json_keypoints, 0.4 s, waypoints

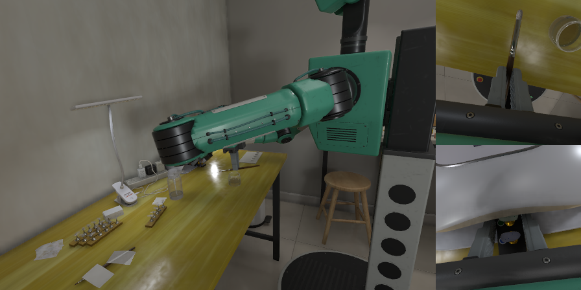R 780 16 775, 70 5 -71, 8 -100 1, 34. L 403 194 881, -6 -1 -100, 24 -97 0, 7. Base. Camera -62 921 1234, 57 -77 -29, -81 -58 -7
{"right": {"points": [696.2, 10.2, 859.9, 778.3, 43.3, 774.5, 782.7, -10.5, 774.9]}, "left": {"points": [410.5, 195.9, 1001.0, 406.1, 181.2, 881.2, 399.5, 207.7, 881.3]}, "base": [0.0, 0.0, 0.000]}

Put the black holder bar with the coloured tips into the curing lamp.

{"right": {"points": [697.0, 11.3, 859.1, 778.4, 49.7, 773.2, 783.6, -15.2, 773.9]}, "left": {"points": [410.5, 195.8, 1001.0, 405.2, 184.7, 881.3, 400.4, 204.1, 881.3]}, "base": [0.0, -0.2, 0.000]}
